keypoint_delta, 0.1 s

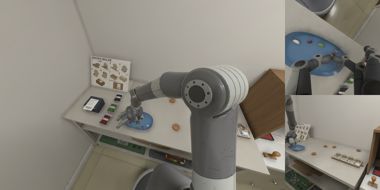R -77 703 387, -19 98 -4, -96 -19 -22, 2, tips 0 -16 157, 30 103 172, 0 10 160, -30 100 173. Base. Camera 764, 0 73 68, 100 0 0

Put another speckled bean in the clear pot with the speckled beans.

R527472498495500499504501502t500503498i500497501m500494497r500500500 B500500500
